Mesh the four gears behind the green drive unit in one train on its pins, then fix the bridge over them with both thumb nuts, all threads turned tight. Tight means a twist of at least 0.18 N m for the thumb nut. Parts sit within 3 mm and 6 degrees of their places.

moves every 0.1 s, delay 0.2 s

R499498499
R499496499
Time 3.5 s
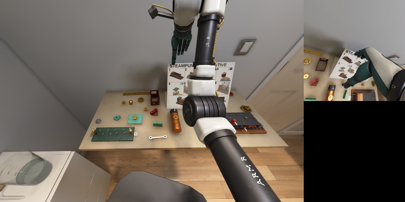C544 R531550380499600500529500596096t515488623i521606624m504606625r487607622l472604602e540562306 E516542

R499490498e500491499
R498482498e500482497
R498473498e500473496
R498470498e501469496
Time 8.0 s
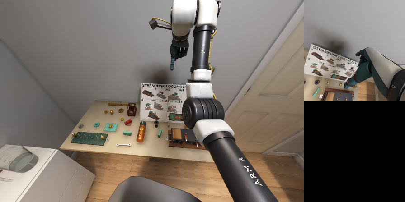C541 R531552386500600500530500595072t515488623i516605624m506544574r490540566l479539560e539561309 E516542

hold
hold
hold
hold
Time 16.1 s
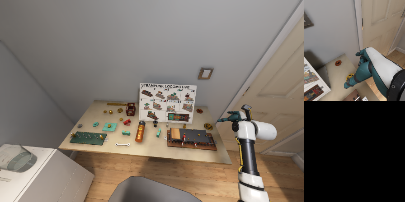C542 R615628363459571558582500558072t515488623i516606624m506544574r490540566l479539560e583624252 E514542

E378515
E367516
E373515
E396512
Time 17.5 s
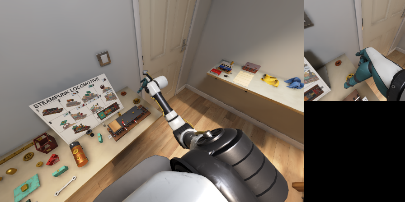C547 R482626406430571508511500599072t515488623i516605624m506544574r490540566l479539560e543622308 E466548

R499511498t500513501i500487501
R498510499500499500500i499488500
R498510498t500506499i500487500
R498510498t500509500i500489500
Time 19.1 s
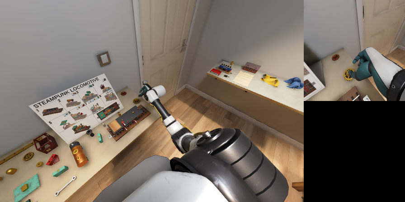C547 R480645405430571507510500599017t515525625i516569626m506544574r490540566l479540559e541625302 E466548

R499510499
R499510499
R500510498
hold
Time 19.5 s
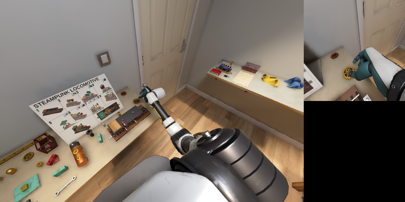C547 R480650405430571507510500599017t515525625i516569626m506544574r490540566l479540559e540626302 E466548

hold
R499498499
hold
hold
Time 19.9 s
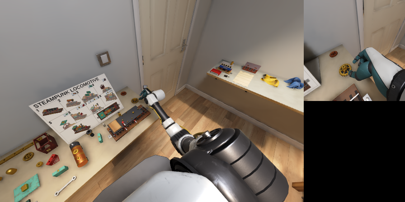C547 R480652405430571507510500599017t515525625i516569626m506544574r490540566l479540559e540626301 E466548

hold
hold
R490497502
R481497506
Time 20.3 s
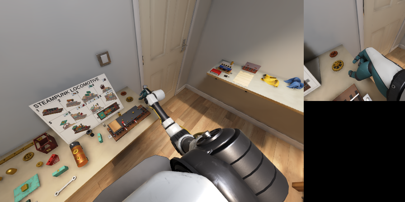C547 R480653405430571507510500599017t515525625i516569626m506544574r490540566l479540559e540626301 E466548

R472497508
R471497509
R475497507
R482497505500500500500
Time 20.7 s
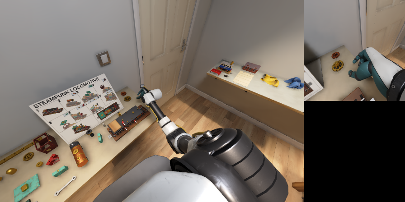C547 R472652408430571507510500599017t515525625i516569626m506544574r490540566l479540559e530624304 E466548

R491498502
hold
hold
hold
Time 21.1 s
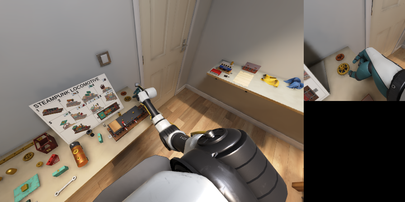C547 R467652410430571507510500599017t515525625i516569626m506544574r490540566l479540559e526623306 E466548

R499498498
hold
hold
hold
hold
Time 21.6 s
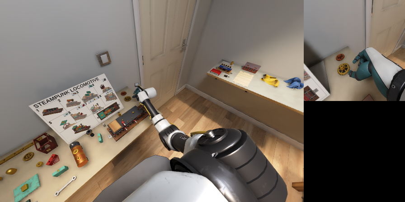C547 R466652410430571507510500599017t515525625i516569626m506544574r490540566l479540559e526623306 E466548

hold
R501498499
hold
hold
R500498499
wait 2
R495499502500496500500
R490499505500493500500
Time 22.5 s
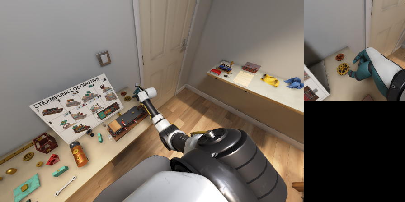C547 R467652410430571507510500599017t515525625i516569626m506544574r490540566l479540559e526623306 E466548

R486497508500490500500
R485498507500490500500
R487497506501491500500
R490498504501493500500
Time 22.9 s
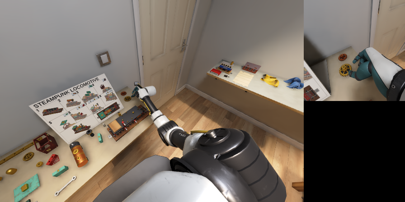C547 R462652413429571499499501600017t515525625i516569626m506544574r490540566l479540559e523618312 E466548

hold
hold
hold
hold
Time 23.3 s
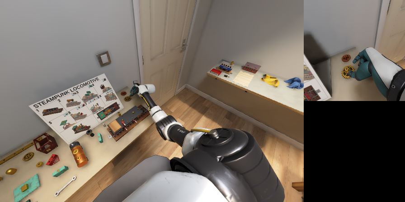C547 R460652414429571495492500600017t515525625i516569626m506544574r490540566l479540559e522616315 E466548

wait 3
R493504497500504500500
R487511495500508500500
R482515494500508500500
R483515496500506499500
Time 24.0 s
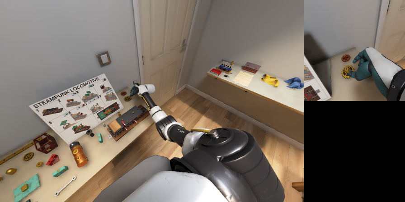C547 R458653414429571497496500600017t515525625i516569626m506544574r490540566l479540559e519616314 E466548

R485512498
R488510499
R493505500
hold
